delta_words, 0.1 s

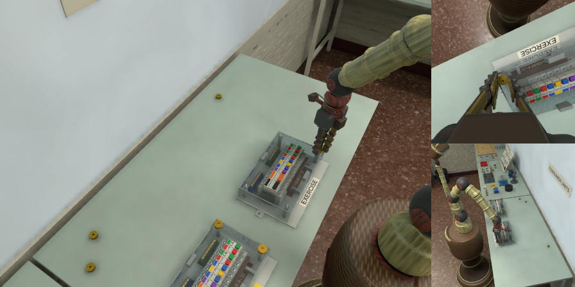R 356 888 789, 0 100 0, -80 0 -61, 23. Base. Camera 975, 0 74 67, 100 0 0

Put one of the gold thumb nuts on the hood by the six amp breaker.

R right 0 ccw 1 open 15 B500500500
